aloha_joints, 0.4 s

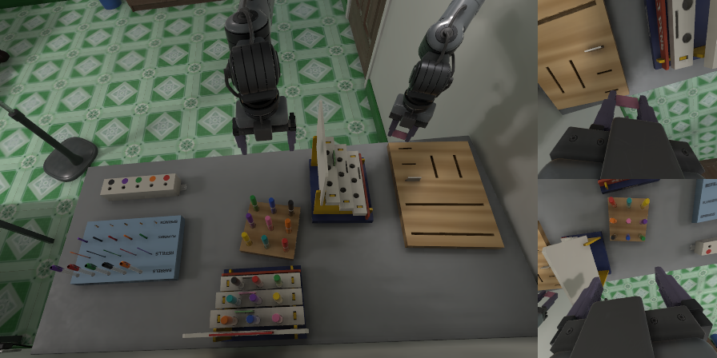R joints -30 -5 6 126 -15 -96 7, 260 -250 328, 0 0 -100, 0 -100 0, 94. L joints -32 15 -36 97 17 -62 -6, 127 125 143, 0 0 -100, -49 -87 0, 39. Torso joints 755. Base. Camera 617 -210 838, -47 -7 -88, 3 99 -10
[-0.551, 0.261, -0.632, 1.698, 0.291, -1.086, -0.104, 0.42, -0.516, -0.093, 0.112, 2.202, -0.262, -1.680, 0.115, 1.00, 0.755, 0.000, 0.000, 0.000]

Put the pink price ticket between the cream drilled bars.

[-0.329, 0.325, -0.918, 1.750, 0.274, -1.283, -0.315, 0.00, -0.516, -0.093, 0.112, 2.203, -0.262, -1.680, 0.115, 1.00, 0.755, 0.000, 0.000, 0.000]
